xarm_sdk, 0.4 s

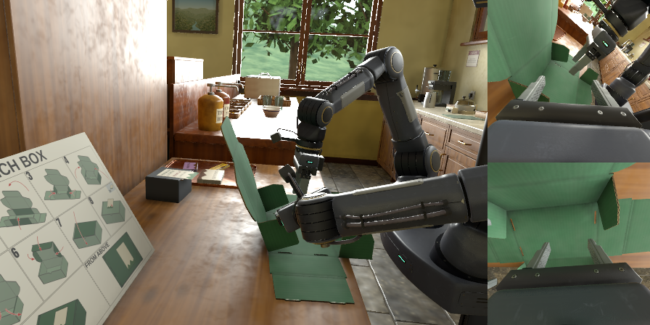R 464 28 92, 10 0 -100, 0 -100 0, 75. L 480 166 118, 0 -96 -27, -87 -14 47, 92. Base. Camera 604 945 419, 1 -97 -26, -100 -3 5
right.set_servo_cartesian([464.3, 27.9, 92.0, -179.7, -5.5, 0.0])
right.set_gripper_position(577)
left.set_servo_cartesian([480.5, 166.2, 117.5, 120.4, -57.2, -26.0])
left.set_gripper_position(715)
base.move(0.0, 0.0, 0.0)

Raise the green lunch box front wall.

right.set_servo_cartesian([393.1, -21.5, 123.5, -180.3, -27.3, -0.3])
right.set_gripper_position(444)
left.set_servo_cartesian([480.0, 166.5, 109.3, 119.1, -55.4, -25.0])
left.set_gripper_position(726)
base.move(0.0, -0.1, 0.0)
